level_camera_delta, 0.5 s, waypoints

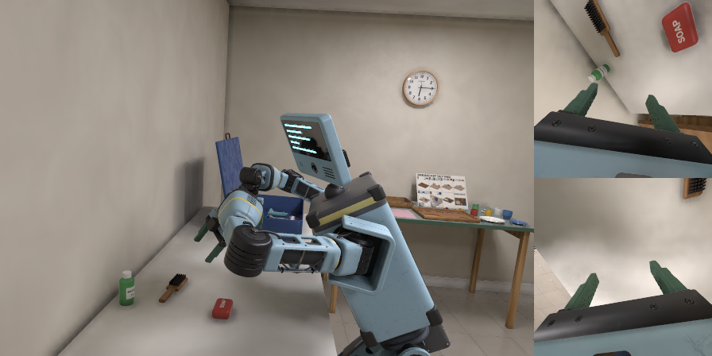R -51 443 1498, 0 100 0, -99 0 12, 90. L -177 428 1171, -56 82 9, 52 43 -74, 85. Base. Camera 662, 1 16 99, 100 -6 0

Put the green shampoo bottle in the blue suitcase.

R500500500 B501532499
